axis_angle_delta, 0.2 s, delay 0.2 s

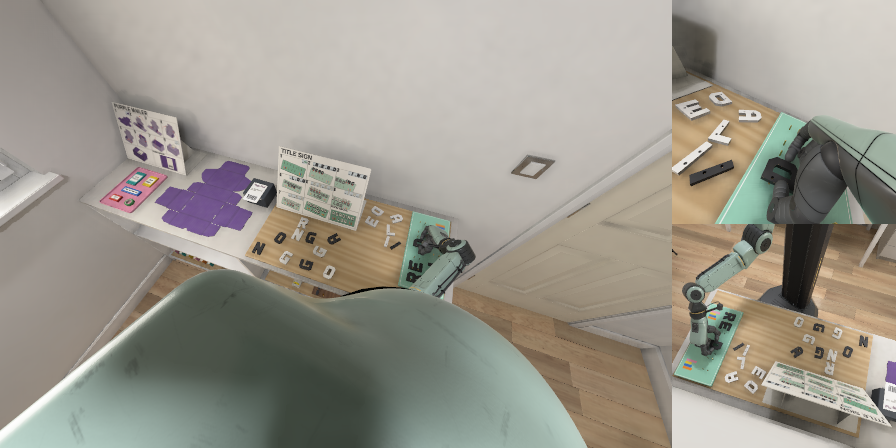R 668 50 41, -10 25 -96, 94 35 -1, 20, tips 21 30 129, 23 83 131, 8 54 76, -13 52 67. Base. Head 41 58. Camera 82 44 937, 40 34 -85, 65 -76 0

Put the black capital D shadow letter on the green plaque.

position: 0.0 0.0 -0.7; rotation: 0.75 0.66 0.01 0.9; gripper: 0.4; thumb: 0.1 0.9 -0.3; index: 0.1 -0.9 -0.3; middle: 0.0 -0.1 0.1; ring: 0.0 0.0 0.0
base: 0.0 0.0 0.0
